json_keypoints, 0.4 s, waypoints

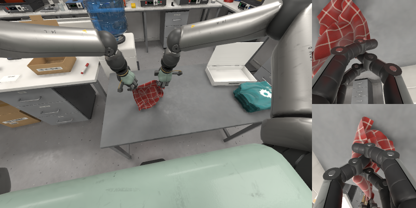R 604 -130 953, 31 9 -95, -95 3 -30, 0, tips 0 1 140, 23 -9 140, 0 14 149, -23 -11 141. L 605 59 956, 25 -11 -96, 43 90 1, 0, tips 0 -4 141, 23 12 140, 0 -15 149, -23 7 141. Base. Head -10 55. Camera 127 -13 1427, 56 -10 -82, -17 -98 0
{"right": {"points": [567.0, -140.8, 1067.1, 613.1, -130.5, 956.4, 594.1, -129.9, 950.3], "thumb": [0.0, 0.5, 140.0], "index": [23.0, -9.3, 140.5], "middle": [0.0, 14.0, 149.4], "ring": [-23.0, -11.4, 140.7]}, "left": {"points": [574.7, 71.4, 1071.1, 609.4, 67.6, 955.8, 600.7, 49.6, 955.5], "thumb": [0.0, -3.6, 140.9], "index": [23.0, 11.7, 140.3], "middle": [0.0, -15.3, 148.7], "ring": [-23.0, 7.5, 140.7]}, "base": [0.0, 0.0, 0.000], "head": [-0.174, 0.961]}

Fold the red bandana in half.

{"right": {"points": [599.5, -141.3, 1030.9, 646.1, -130.8, 920.3, 627.1, -130.3, 914.2], "thumb": [0.0, 13.4, 131.5], "index": [23.0, -9.3, 140.4], "middle": [0.0, -7.5, 140.0], "ring": [-23.0, -12.5, 139.7]}, "left": {"points": [607.3, 71.2, 1034.8, 642.4, 67.1, 919.7, 633.7, 49.0, 919.4], "thumb": [0.0, -18.9, 130.3], "index": [23.0, 12.2, 140.2], "middle": [0.0, 5.7, 140.6], "ring": [-23.0, 8.7, 140.4]}}
